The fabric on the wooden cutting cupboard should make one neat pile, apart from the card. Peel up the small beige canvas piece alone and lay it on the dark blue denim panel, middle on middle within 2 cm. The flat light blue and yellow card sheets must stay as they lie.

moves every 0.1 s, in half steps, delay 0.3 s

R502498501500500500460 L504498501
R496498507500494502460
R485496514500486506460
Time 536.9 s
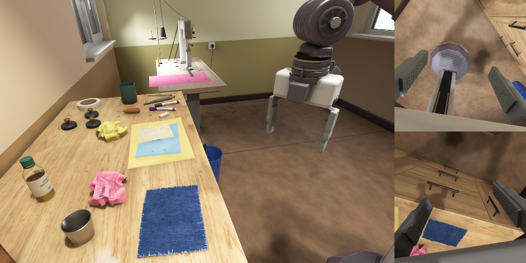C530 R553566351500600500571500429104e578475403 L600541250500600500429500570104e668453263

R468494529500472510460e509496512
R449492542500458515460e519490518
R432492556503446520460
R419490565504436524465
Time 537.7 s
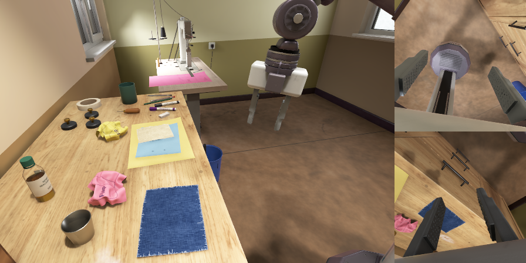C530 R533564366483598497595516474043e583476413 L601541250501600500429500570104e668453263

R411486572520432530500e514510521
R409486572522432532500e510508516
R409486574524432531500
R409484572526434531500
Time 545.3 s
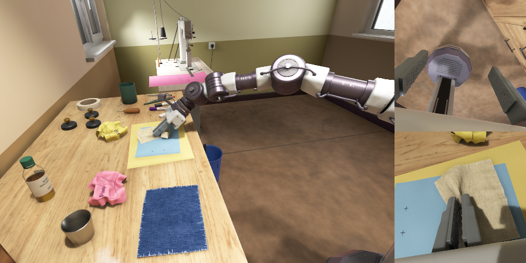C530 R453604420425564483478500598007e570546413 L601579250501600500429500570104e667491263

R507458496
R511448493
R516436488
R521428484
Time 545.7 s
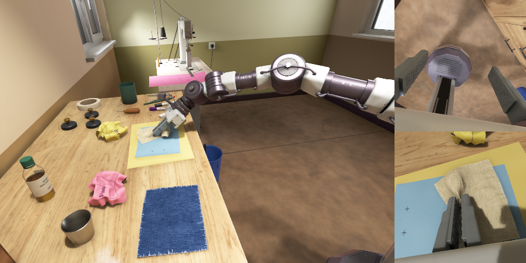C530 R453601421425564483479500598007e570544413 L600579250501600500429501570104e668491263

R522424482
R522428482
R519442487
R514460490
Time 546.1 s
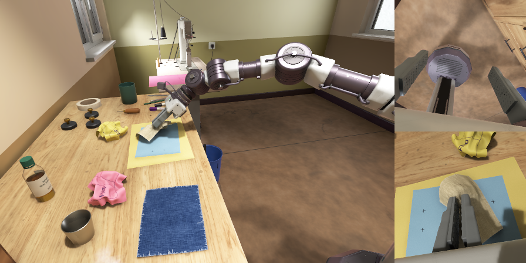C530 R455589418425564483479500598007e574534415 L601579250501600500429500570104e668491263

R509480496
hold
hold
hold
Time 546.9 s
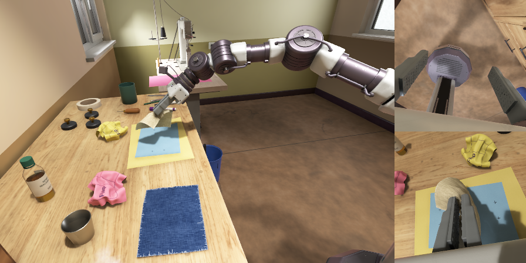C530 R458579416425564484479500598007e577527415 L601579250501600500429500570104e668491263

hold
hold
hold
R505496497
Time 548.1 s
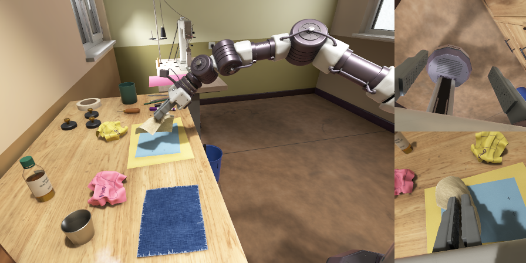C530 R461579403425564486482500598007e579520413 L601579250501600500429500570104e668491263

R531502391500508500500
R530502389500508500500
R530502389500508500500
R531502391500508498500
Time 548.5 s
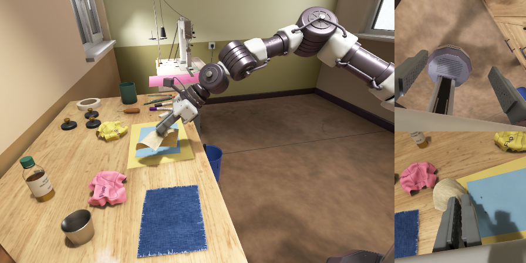C530 R467580381424564491488500599007e578514406 L601579250501600500429500570104e668491263

R531502393500508498500
R530504396500506500500
R526510407500506500500e478500429
R521514420498504500500e475512442
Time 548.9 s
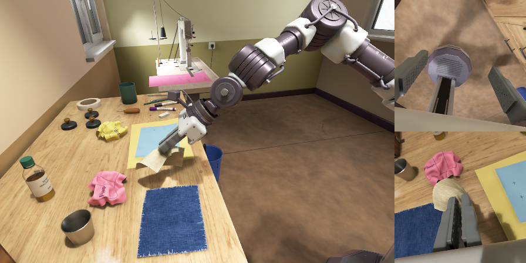C530 R472581359424565496494500600007e575508391 L601579250501600500429500570104e668491263

R516526440e473522459
R513536453e473528467
R511542462500500500500e474530469
R509542463e476528463
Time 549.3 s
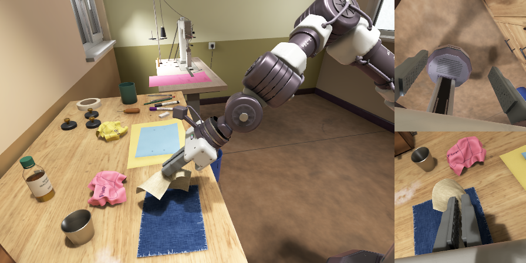C530 R477584341424564499498500600007e571509380 L601579250501600500429500570104e668491263

R509542463e477530465
R511542462e476536469
R508538467e478534470
R508532473e484526469
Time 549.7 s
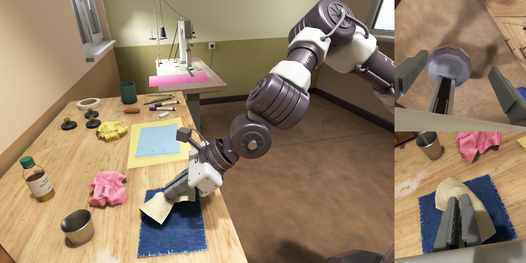C530 R478593333424564499498500600007e566514374 L600579250501600500429500570104e668491263

R506526482
R505518488
R503510495
R504502499
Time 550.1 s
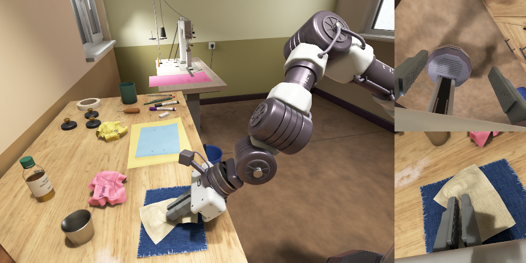C530 R480601326424564499498500600007e563519369 L600579250501600500429500570104e668491263

hold
hold
hold
hold
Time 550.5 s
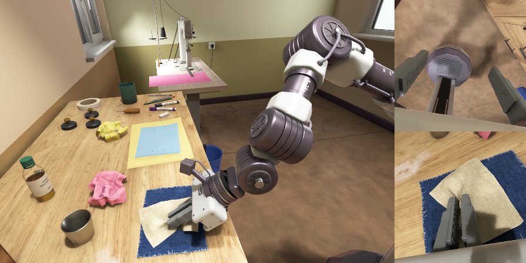C530 R480603325423564499498500600007e563520368 L601579250501600500429500570104e668491263

R500496500
hold
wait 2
R503492505500506500500
R504488509500514500500
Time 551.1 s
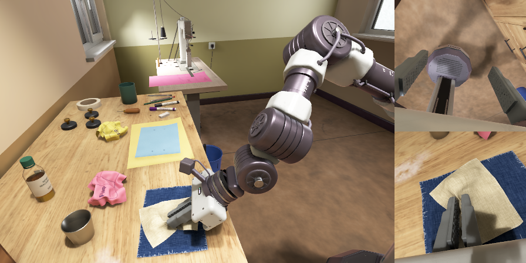C530 R479603325424564499498500600007e563520368 L601579250501600500429500570104e668491263

R505490513500522500500e495508472
R508496515500524502500e489520472
R505502513500518500500
R503500505
hold
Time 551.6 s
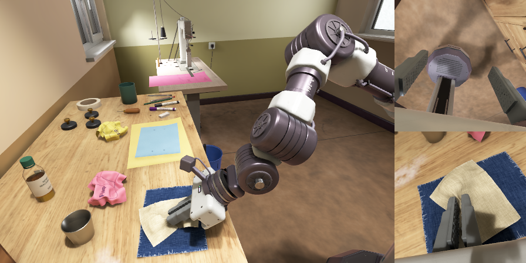C530 R480602327424565507509500600007e562521364 L601579250501600500429500570104e668491263

hold
hold
hold
R504498501500500502540
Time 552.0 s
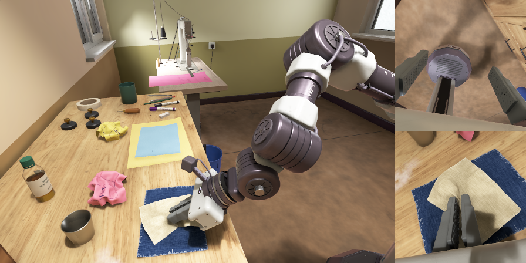C530 R480602328424565511514500599007e562521364 L601579250501600500429500571104e668491263

R506500500500500500540
R508498500500500500540
R508496498500500500540
R508490500500500500540
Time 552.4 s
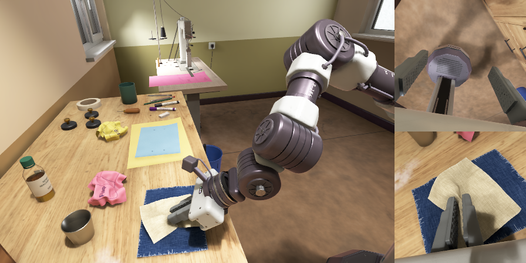C530 R480603328424564511514500599014e562521363 L601579250501600500429500570104e668491263

R508484500500500500540
R514472499500500500540
R520462497500500500540
R528450495500500500540e511480510
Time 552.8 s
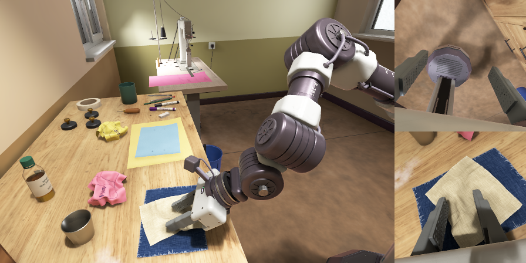C530 R481601328424565511514500599049e563520364 L601579250501600500429500570104e668491263

R538442497500500500537e510482516
R552432495e515474517
R562424493e523462509
R567422489e531452501
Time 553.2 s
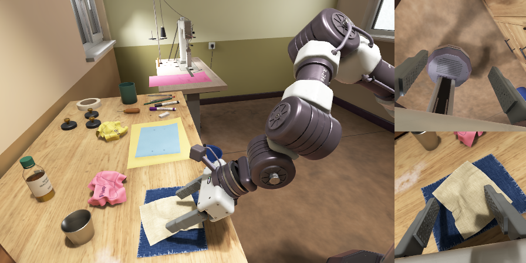C530 R486593327424565510514500599085e565516367 L601579250501600500429500570104e668491263

R567426489e537446493
R556442492
R538460497
R520480499
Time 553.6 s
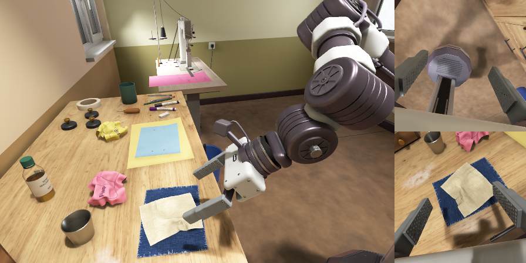C530 R499578326424565510514501599104e571506369 L601579250501600500429500570104e668491263

hold
hold
hold
hold
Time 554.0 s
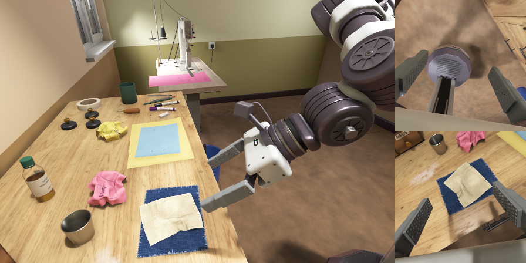C530 R504573325424565510514500599104e574502369 L600579250501600500429500570104e667491263

hold
hold
R502498500
hold
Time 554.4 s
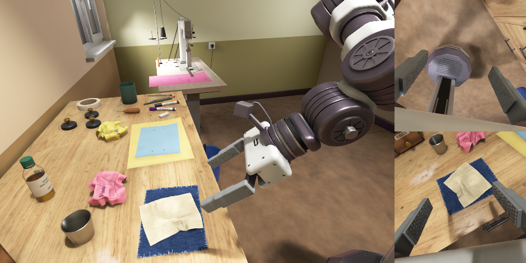C530 R504573325425565511514500599104e574502369 L601579250501600500429500570104e667491263

hold
hold
hold
hold
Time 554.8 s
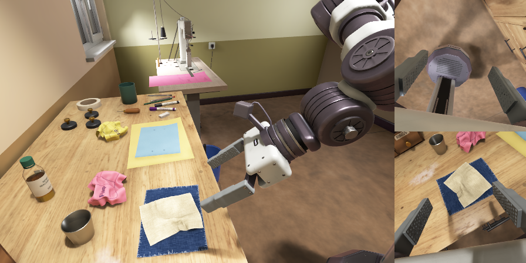C530 R503573325425565511514500599104e574502369 L601579250501600500429500570104e667491263

done
